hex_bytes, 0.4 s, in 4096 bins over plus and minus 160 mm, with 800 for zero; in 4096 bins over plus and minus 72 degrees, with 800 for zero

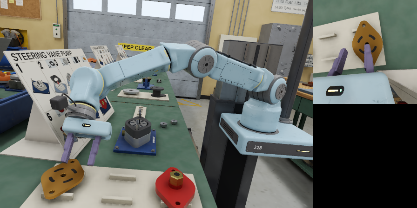R -168 253 399, -3 70 -71, -100 -4 0, 44. Camera 312, 3 28 96, 100 -9 0

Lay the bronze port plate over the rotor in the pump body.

7EC7EE8F680F80E7FA639
